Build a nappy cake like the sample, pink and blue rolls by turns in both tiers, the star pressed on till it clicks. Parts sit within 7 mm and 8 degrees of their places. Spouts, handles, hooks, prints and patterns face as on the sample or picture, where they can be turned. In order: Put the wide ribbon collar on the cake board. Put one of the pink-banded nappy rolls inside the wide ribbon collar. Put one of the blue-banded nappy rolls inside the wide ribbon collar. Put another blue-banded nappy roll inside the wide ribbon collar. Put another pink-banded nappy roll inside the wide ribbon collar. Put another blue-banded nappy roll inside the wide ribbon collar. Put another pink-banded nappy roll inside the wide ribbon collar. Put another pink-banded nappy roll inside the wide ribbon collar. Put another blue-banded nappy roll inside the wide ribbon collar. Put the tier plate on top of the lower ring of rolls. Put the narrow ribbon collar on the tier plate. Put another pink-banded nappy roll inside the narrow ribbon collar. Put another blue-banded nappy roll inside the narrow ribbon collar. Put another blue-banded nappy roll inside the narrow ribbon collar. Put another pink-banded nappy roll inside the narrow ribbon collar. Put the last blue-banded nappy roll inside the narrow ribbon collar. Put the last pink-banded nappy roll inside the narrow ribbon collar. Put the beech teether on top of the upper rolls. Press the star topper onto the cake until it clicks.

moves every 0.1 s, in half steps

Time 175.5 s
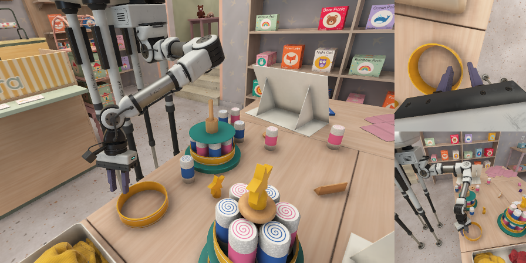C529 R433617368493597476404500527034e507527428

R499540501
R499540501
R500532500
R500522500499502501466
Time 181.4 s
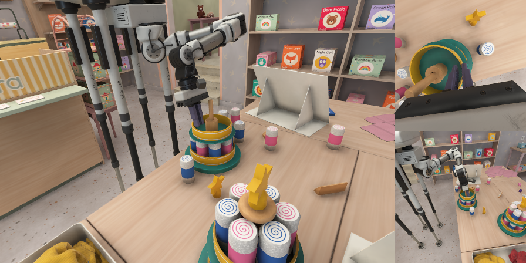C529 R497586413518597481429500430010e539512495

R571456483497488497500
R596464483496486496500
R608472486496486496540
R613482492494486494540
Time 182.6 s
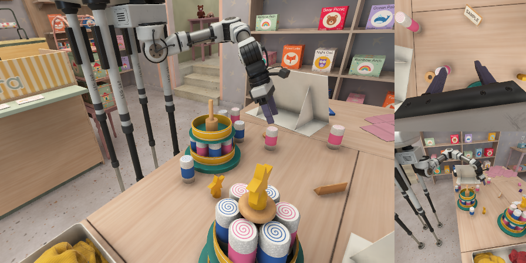C529 R565585416536592482455500411066e538516515

R609530524497484494500
R609526524497486494500
R609526524497486492500
R610524526497484492500
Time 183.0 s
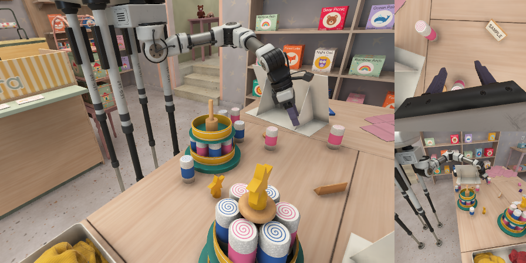C529 R588591422542589484465500406066e538521516

R609524524497484492500
R610520523497484492500
R610520523497486494500
R610520523499492496500
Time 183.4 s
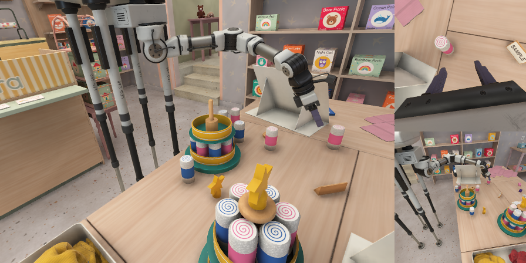C529 R611596427547587488475500403066e539527512

R609522522
R599518517
R588516514
R565514511
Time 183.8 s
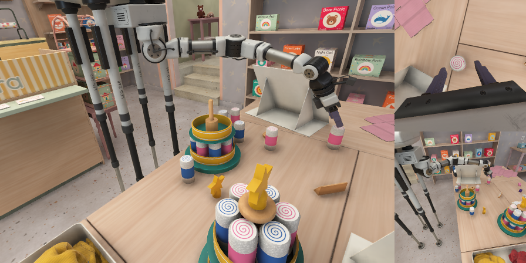C529 R631600432548587488476500403066e540533502

R542510506
R521504501
hold
hold
hold
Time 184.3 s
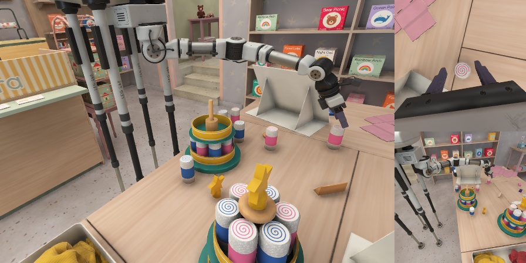C529 R635601432548587488475500403066e540535498

R499516499500498500500
R500534497
R500546497
R499542499
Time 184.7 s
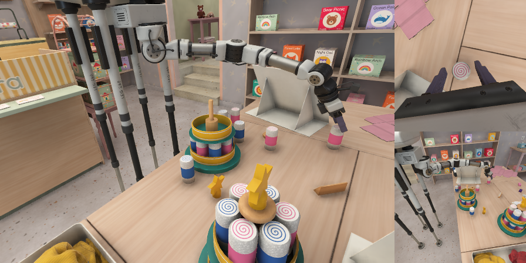C529 R635607432548587488476500403066e540538496

R500534500
R500522500500500497465
R500514500
R499506501500500500500
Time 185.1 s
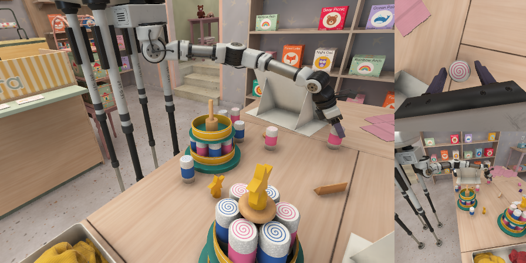C529 R635612432549586488476501403061e540541496

hold
R500500500
hold
hold
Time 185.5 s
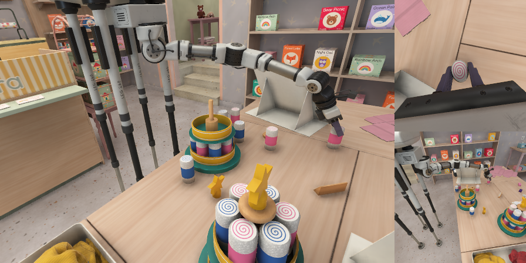C529 R635612432549587488476500403035e540541496

hold
hold
R499484499500504500497
R494468497500508500500
R482460496500520500500
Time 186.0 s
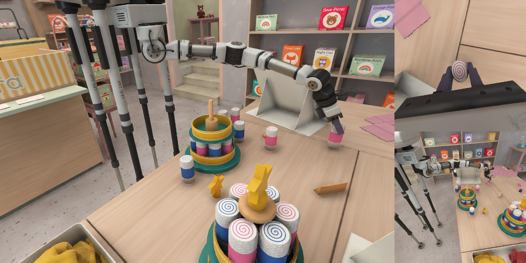C529 R635609432548587487474500404034e540539497

R469464491500532500500
R462466490500538500500
R459468487500538500500
R458470489500538500500
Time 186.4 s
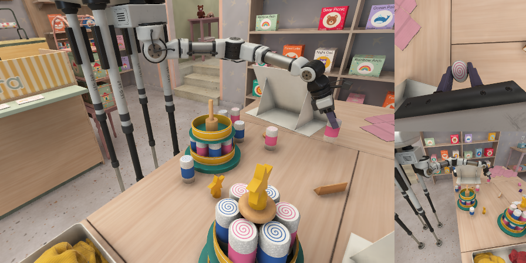C529 R627602430544587476451501413033e540536507

R456470490500540500500
R455470489499540501500
R455470489499538501500
R455470489500538500500
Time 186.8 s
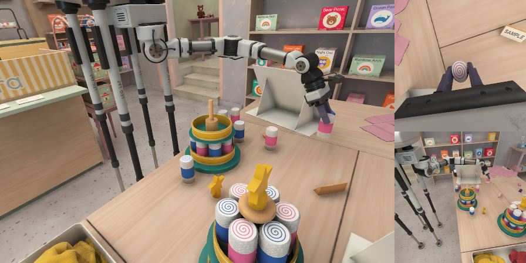C529 R618595427535586464428500430033e539534516

R453472490500540500500
R452472489500540500500
R452472491501538501500
R453472490501538501500
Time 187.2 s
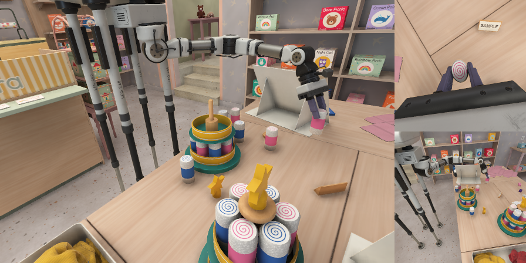C529 R608589425524587456412501453033e538533521

R453472493499538501500
R452474491499540501500
R451474493500540500500
R449476494500538500500
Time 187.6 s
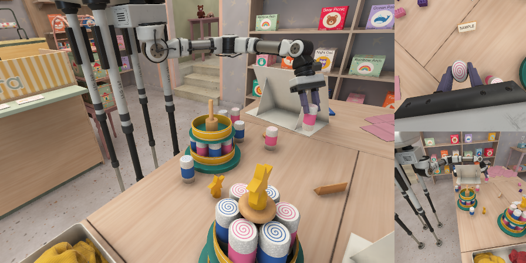C529 R598584423510586451402500480033e537533523

R449476497500538500500
R449478497501540501500
R448480496501540501500
R448482496500538500500
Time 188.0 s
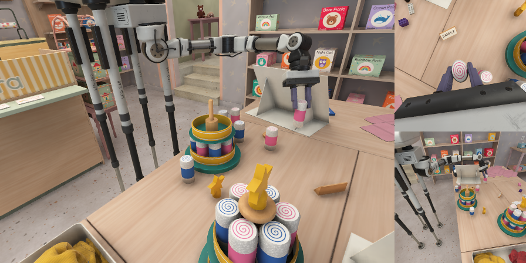C529 R587579422496587450400500508033e537533524

R448482498500538500500
R446484500500538500500
R445484498500540500500
R446486500500540500500
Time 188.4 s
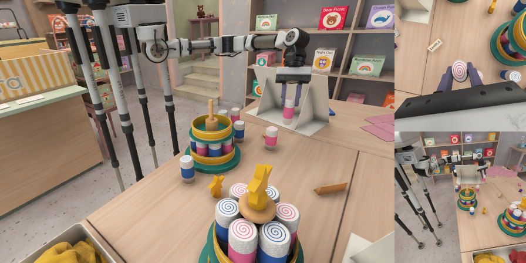C529 R576575422483587453407501536033e537533524

R445486501501540501500
R445488501501538501500
R445488501500538500500
R446488503500538500500
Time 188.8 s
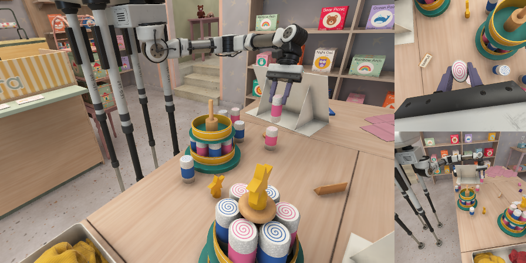C529 R564573422470587460420501560033e537533523

R446488503500540500500
R446488503501540501500
R445488501501538501500
R446490503500538500500
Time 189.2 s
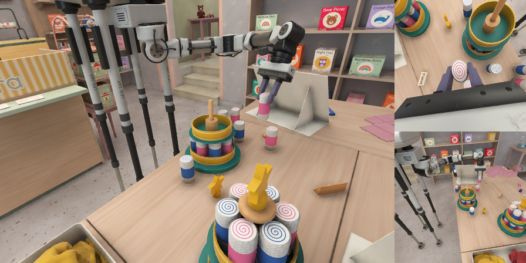C529 R553570423460587470441500580033e538533520

R448490504500538500500
R448490504501540501500
R448490504501540501500
R448490504500538500500
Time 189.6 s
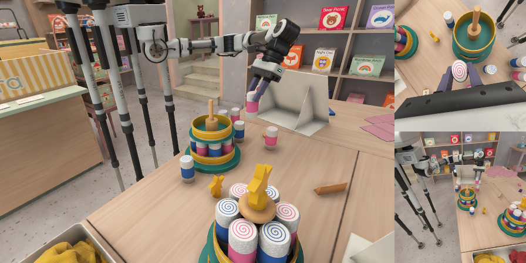C529 R542568423453587483466500594033e539532516

R448490504499538501500
R448490504500538500500
R449492503500540500500e506480477
R449490503500540500500e503464477
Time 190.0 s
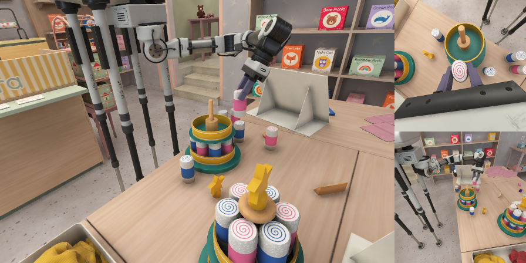C529 R531566424450587496493500600033e539530512

R450492504501538501500e501468482
R453494504501536501500e501472479
R459494504500532500500e500466480
R469494503500524500500e500472483
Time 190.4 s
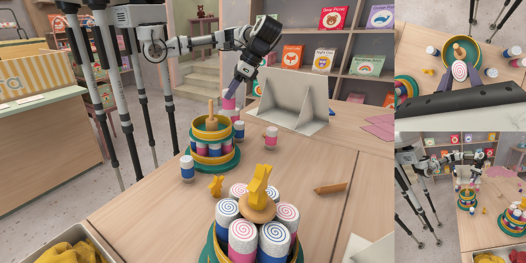C529 R521564425451586510520500598033e540523508

R479500501500514500500e500490489
R492500500500506500500
R497500500500502500500
hold
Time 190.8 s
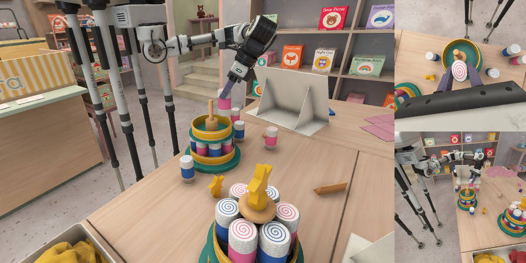C529 R518564425452586513526500597033e540522506

R500500500
R500504500
R501518501
R500534503
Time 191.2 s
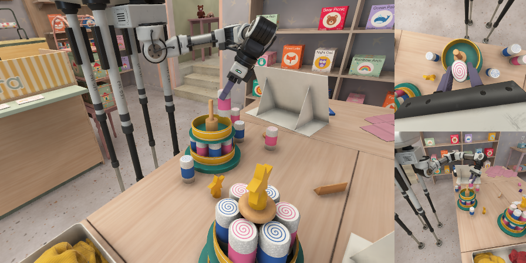C529 R518566425452586513526500597033e540523506

R500550503
R501558501
R500554500
R500544500
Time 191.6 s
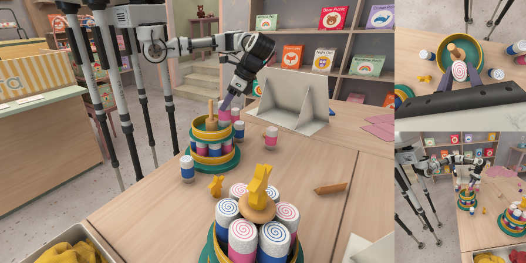C529 R518577426451586513526500597033e540529507

R500532500
R500522500500500500527
R500512500
hold
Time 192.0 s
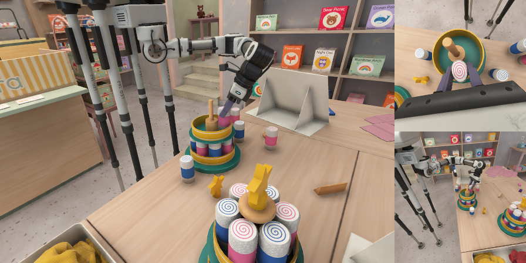C529 R518582426451586513526500596033e540531507

R500502500
hold
hold
hold
hold
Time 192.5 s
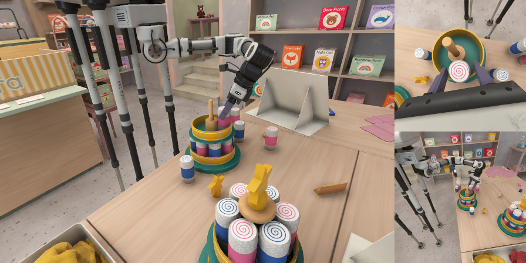C529 R518582426451586513526500596060e540531507

R500478500
R500456497
R499448493499502499500
R496454484499502496500
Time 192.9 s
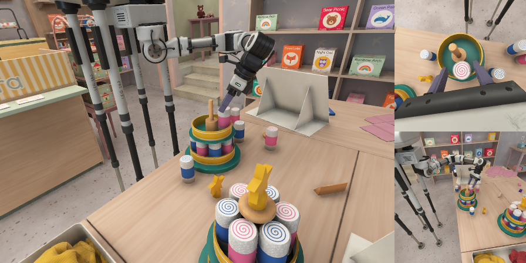C529 R518574425452587513527500596060e540528507

R489460460497502489500
R478466432494504483500
R462480416493506479500e497462424
R449498415494506477506e493466419
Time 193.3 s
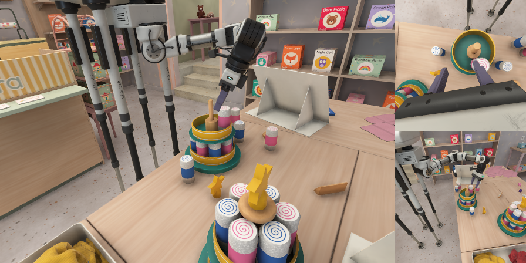C529 R513568411464593511530500595060e540521495

R438522426493504476500e492478429
R432544438492504477500e490492436
R432560452492506477500
R434572462490506476500
